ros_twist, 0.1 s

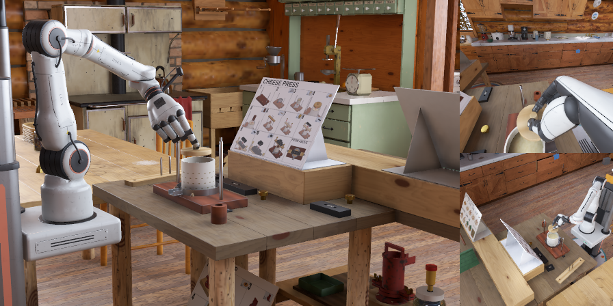R 454 -96 200, 48 -29 -83, -50 -86 2, 5, tips 22 48 175, 23 84 177, 9 64 89, -14 61 80, -31 60 72. Base. Camera -737 -1873 567, 59 79 -18, 80 -60 0

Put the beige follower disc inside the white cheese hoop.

twist: {linear: {x: 0.090, y: 0.120, z: -0.042}, angular: {x: 0.04, y: -0.04, z: 0.13}}
gripper: {position: 0.000}
thumb: {thumb_x: 0.000, thumb_y: 0.000, thumb_z: 0.000}
index: {index_x: 0.000, index_y: 0.000, index_z: 0.000}
middle: {middle_x: 0.000, middle_y: 0.000, middle_z: 0.000}
ring: {ring_x: 0.000, ring_y: 0.000, ring_z: 0.000}
little: {little_x: 0.000, little_y: 0.000, little_z: 0.000}
cmd_vel: {linear: {x: 0.000, y: 0.000}, angular: {z: 0.00}}
